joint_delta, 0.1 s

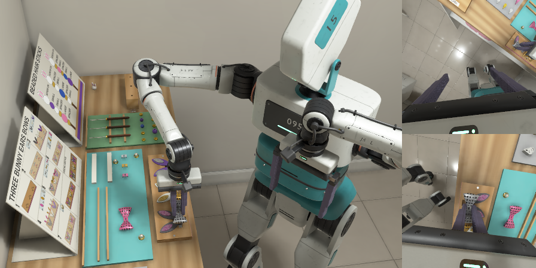R joints 95 55 -109 121 -96 76 18, 380 -226 59, 0 0 -100, 75 -66 0, 17. L joints 134 37 -97 108 129 -98 71, 347 136 358, 0 0 -100, 0 -100 0, 128. Torso joints 360. Base. Camera 1140 437 1235, -60 -47 -65, -64 77 4

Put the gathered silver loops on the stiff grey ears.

R490493498497491491506484 L500501500500500500500500 B500500500
